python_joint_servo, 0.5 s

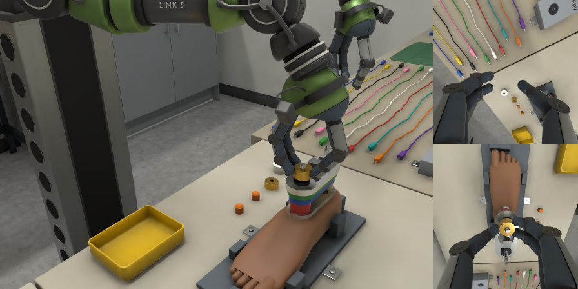R joints -21 20 72 -11 -56 -162, 616 -33 150, -5 -1 -100, -99 -10 5, 20, tips 0 -18 145, 12 19 147, -12 18 146. L joints 13 4 100 29 -75 134, 536 272 191, 0 0 -100, 84 -54 0, 40, tips 0 29 145, 12 -28 147, -12 -28 146. Torso joints 843. Base. Camera 865 -500 464, -60 65 -47, 75 66 -4
right.servo_j([-0.367, 0.351, 1.250, -0.194, -0.977, -2.823])
right.gripper.move(0.020)
right.move_thumb(0.000, -0.018, 0.145)
right.move_index(0.012, 0.019, 0.147)
right.move_middle(-0.012, 0.018, 0.146)
left.servo_j([0.223, 0.064, 1.740, 0.498, -1.303, 2.335])
left.gripper.move(0.040)
left.move_thumb(0.000, 0.029, 0.145)
left.move_index(0.012, -0.028, 0.147)
left.move_middle(-0.012, -0.028, 0.146)
torso.move(0.843)
base.move(0.000, 0.000, 0.000)

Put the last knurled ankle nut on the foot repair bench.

right.servo_j([-0.366, 0.338, 1.346, -0.184, -1.058, -2.842])
right.gripper.move(0.005)
right.move_thumb(0.000, -0.013, 0.143)
right.move_index(0.012, 0.013, 0.145)
right.move_middle(-0.012, 0.015, 0.145)
left.gripper.move(0.041)
left.move_index(0.012, -0.029, 0.146)
left.move_middle(-0.012, -0.029, 0.146)
